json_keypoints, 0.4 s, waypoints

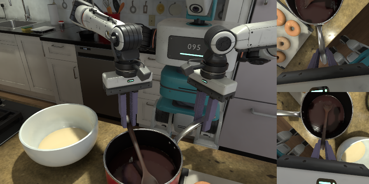R 481 -137 115, 1 0 -100, 67 -74 0, 17. L 403 76 111, 0 0 -100, -64 -77 0, 26. Camera 930 57 496, -82 -30 -49, -34 94 1
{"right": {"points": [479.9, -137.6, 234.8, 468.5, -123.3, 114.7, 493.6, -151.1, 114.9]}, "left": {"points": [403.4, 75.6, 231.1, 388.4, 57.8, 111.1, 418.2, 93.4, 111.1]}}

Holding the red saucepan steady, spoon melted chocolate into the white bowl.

{"right": {"points": [440.0, -171.4, 225.7, 459.6, -141.5, 110.7, 472.9, -156.4, 110.8]}, "left": {"points": [403.1, 76.3, 231.4, 396.8, 67.9, 111.5, 409.8, 83.4, 111.4]}}
